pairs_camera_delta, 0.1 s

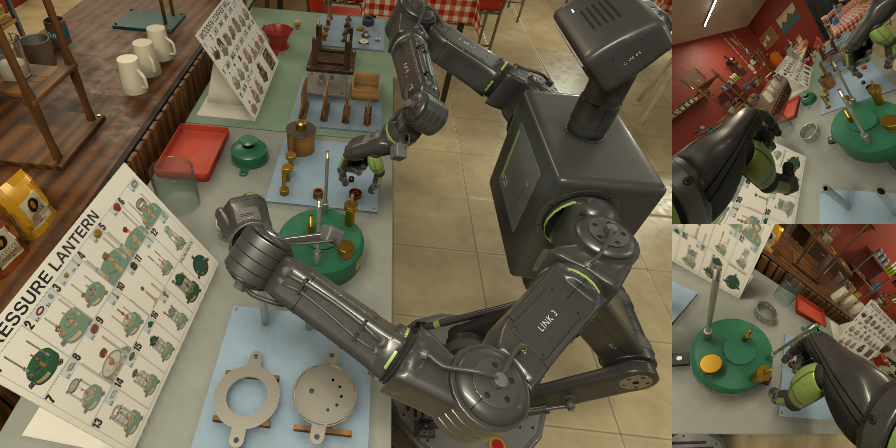R 49 -85 983, -6 71 70, -93 -29 21, 28, tips 15 17 124, 15 76 126, 6 44 75, -10 41 65, -21 40 59. L -135 21 765, -15 40 90, 27 90 -35, 28, tips 16 -17 107, 16 -76 108, 6 -44 74, -10 -40 66, -21 -39 59. Base. Camera 808, 5 -71 -71

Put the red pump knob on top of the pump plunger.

R: position x=+31 y=-35 z=+14 rotation rx=+0.1 ry=-0.3 rz=-0.4 thumb thumb_x=+0 thumb_y=-1 thumb_z=+0 index index_x=+0 index_y=+0 index_z=+0 middle middle_x=+0 middle_y=+0 middle_z=-1 ring ring_x=+0 ring_y=+0 ring_z=+1 little little_x=+0 little_y=-1 little_z=+1 | L: position x=+1 y=-1 z=+0 rotation rx=-0.1 ry=+0.0 rz=+0.0 grip=+1 thumb thumb_x=+0 thumb_y=+0 thumb_z=+0 middle middle_x=+0 middle_y=+0 middle_z=-1 little little_x=-1 little_y=+0 little_z=+0 | base forward=+0 left=+0 turn_left=+0.0
